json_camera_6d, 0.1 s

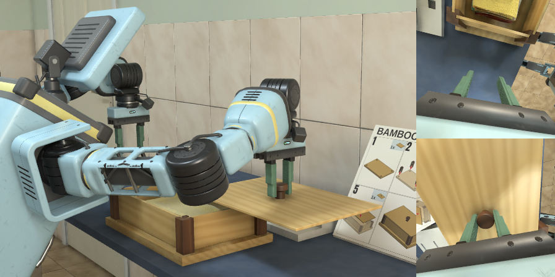R 156 112 1333, 2 99 15, -82 10 -56, 33. L -223 28 1751, 3 99 17, -82 12 -56, 53. Base. Camera 503, -2 -99 -17
{"right": {"position": [0.156, 0.112, 1.333], "rotation": [0.571, 0.110, -0.813, -0.821, 0.101, -0.563], "gripper": 0.033}, "left": {"position": [-0.223, 0.028, 1.751], "rotation": [0.575, 0.119, -0.809, -0.818, 0.120, -0.563], "gripper": 0.053}, "base": [0.000, 0.000, 0.000]}

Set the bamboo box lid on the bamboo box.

{"right": {"position": [0.126, 0.106, 1.360], "rotation": [0.575, 0.115, -0.810, -0.818, 0.100, -0.566], "gripper": 0.000}, "left": {"position": [-0.223, 0.028, 1.751], "rotation": [0.575, 0.118, -0.810, -0.818, 0.120, -0.563], "gripper": 0.053}, "base": [0.000, 0.000, 0.000]}
